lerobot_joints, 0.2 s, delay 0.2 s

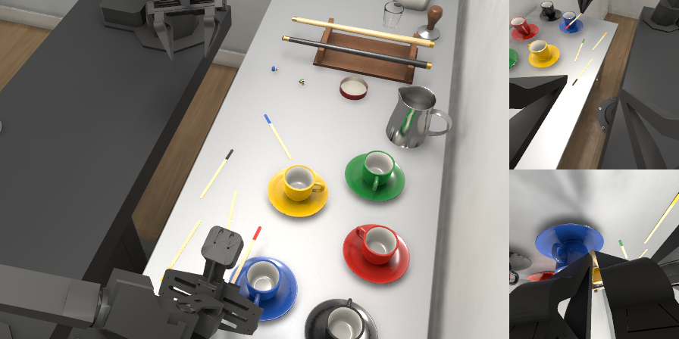R joints 17 15 106 48 52 -95, 451 -229 69, 7 63 -77, -99 12 1, 5. L joints 51 -26 133 32 28 125, 245 160 188, 27 -72 -64, -96 -19 -18, 66. Camera 587 -546 835, -17 58 -80, 96 29 0
{"right_j1.pos": 16.6, "right_j2.pos": 15.4, "right_j3.pos": 106.1, "right_j4.pos": 47.8, "right_j5.pos": 52.0, "right_j6.pos": -94.8, "right_grip.pos": 7, "left_j1.pos": 51.1, "left_j2.pos": -26.0, "left_j3.pos": 133.1, "left_j4.pos": 32.2, "left_j5.pos": 27.7, "left_j6.pos": 124.8, "left_grip.pos": 100}

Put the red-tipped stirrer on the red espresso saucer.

{"right_j1.pos": 25.5, "right_j2.pos": 11.9, "right_j3.pos": 103.7, "right_j4.pos": 35.2, "right_j5.pos": 34.8, "right_j6.pos": -53.4, "right_grip.pos": 0, "left_j1.pos": 51.1, "left_j2.pos": -26.0, "left_j3.pos": 133.1, "left_j4.pos": 32.2, "left_j5.pos": 27.7, "left_j6.pos": 124.8, "left_grip.pos": 100}
